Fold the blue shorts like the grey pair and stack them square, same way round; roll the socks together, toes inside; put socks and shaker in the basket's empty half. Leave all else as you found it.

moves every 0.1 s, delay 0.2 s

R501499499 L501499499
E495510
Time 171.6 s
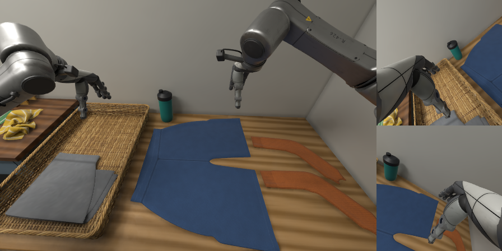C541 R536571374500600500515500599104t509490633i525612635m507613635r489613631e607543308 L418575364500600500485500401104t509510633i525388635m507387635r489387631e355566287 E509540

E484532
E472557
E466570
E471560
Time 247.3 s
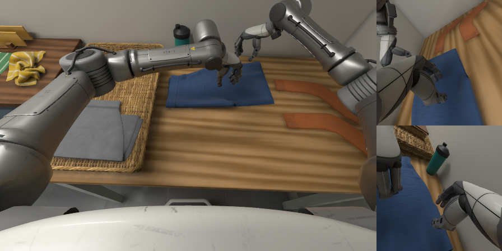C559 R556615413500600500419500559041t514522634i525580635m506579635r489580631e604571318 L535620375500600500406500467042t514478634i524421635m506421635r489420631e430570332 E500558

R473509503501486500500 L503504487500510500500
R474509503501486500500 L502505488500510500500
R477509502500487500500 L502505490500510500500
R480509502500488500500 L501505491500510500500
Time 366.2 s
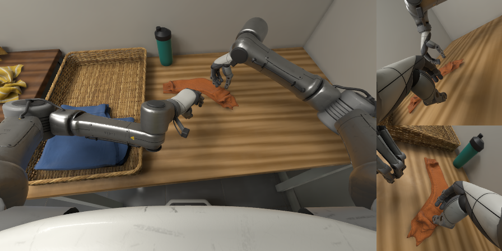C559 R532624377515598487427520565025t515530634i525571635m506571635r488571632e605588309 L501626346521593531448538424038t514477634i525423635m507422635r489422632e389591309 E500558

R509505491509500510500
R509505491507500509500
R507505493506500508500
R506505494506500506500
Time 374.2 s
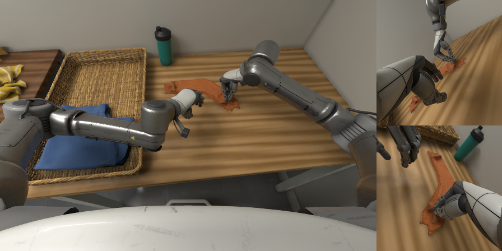C559 R539632369517597482432525569000t518548634i525555636m506550634r488551632e611593302 L501626346521593531448537423038t514477634i525423635m507422635r489422632e389591309 E500558

R493495506494500494500
R493497505495500495500t500498500i500500499m500504502
R495497503496500496500t500501499i500498499
R498498501t500502499i500497499m500502501
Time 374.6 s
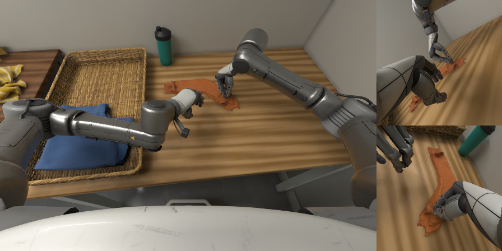C559 R536630371526593473435537566000t518546634i525557636m506552634r488555632e604589310 L502626346521593531448538423038t514477634i525423635m507422635r489422632e389591309 E500558

Rt501504499i499496499
hold
hold
Rt500502499i499497499
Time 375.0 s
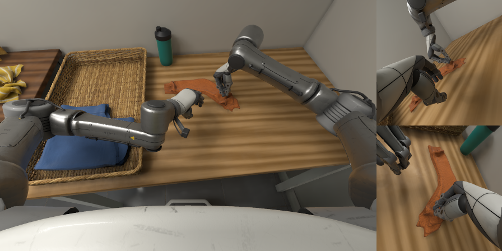C559 R536630372527592472435539565000t518547634i526556636m506553634r488555632e602588312 L501626346521593531448538424038t514477634i525423635m507422635r489422632e389591309 E500558

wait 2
R500499498502500502500
R501499497504500503500t500498500i500502500m500504501r500504500
R503499496505500504500t498487501i501513502m500510501r500509500
R503499496505500505500t496478500i500521500m500522501r500522501
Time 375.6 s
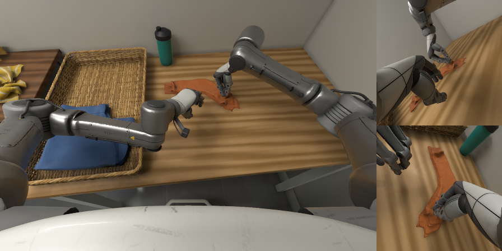C559 R536630371525593474435536566000t518546634i526557636m506554634r488556632e604589310 L502626346521593531448538423038t514477634i525423635m507422635r489422632e389591309 E500558

R504500495506501506500t497479500i500520500m500517500r500516500
R504499495507501506500i499512498m500515500r500510499
R504499494507500507500r500506499
R504500494507500507500t500499500i499501499
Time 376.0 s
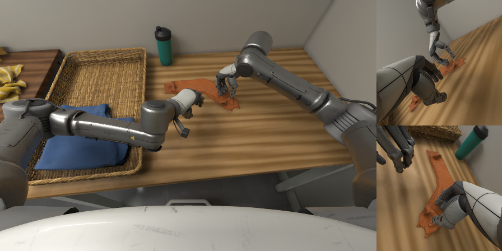C559 R537630370518597482433525570036t514524634i526578636m506575635r488575632e609592304 L501626346521593531448538424038t514477634i525423635m507422635r489422632e389591309 E500558

R504502494507501507500
R504503494507501506500
R504506494506501506500
R504508494506501505500
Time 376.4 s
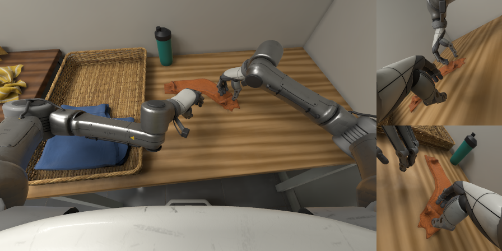C559 R538631369508599492431511572040t514523634i525579635m506579635r488579631e615596296 L501626346521593531448537424038t514477634i525423635m507422635r489422632e389591309 E500558

R503509495505501505500
R503508495504501504500
R502505497
hold
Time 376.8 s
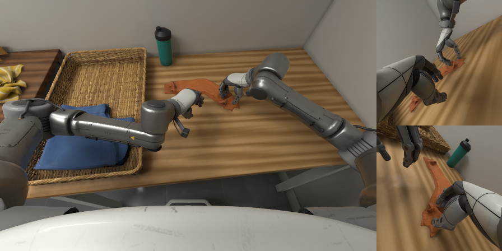C559 R540635367500600500432501573040t514523634i525579635m506579635r488579631e617601288 L501626346521593531448537424038t514477634i525423635m507422635r489422632e389591309 E500558

hold
hold
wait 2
R499503499
R499506499
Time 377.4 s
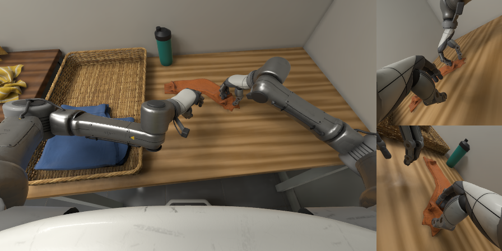C559 R540635367500600500432500573040t514523634i525579635m506579635r488579631e618601287 L501626346521593531448537423038t514477634i525423635m507422635r489422632e389591309 E500558

R500505499
R500503499
R500502499
R499502499
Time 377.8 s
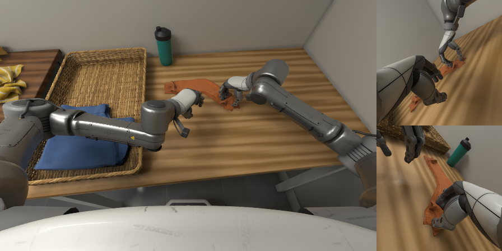C559 R540638367500600500432500573040t514523634i525579635m506579635r488579631e617602286 L501626346521593531448537423038t514477634i525423635m507422635r489422632e389591309 E500558

R499501499
hold
R500500499
R500501499
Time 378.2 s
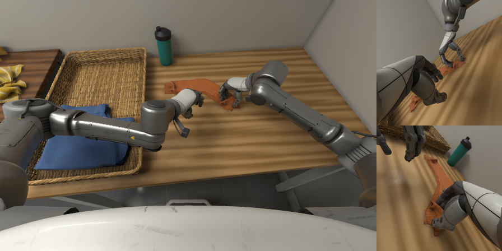C559 R540638367500600500432500573040t514523634i525579635m506579635r488579631e617603286 L501626346521593531448537423038t514477634i525423635m507422635r489422632e389591309 E500558

R500501499
R499501499
hold
hold
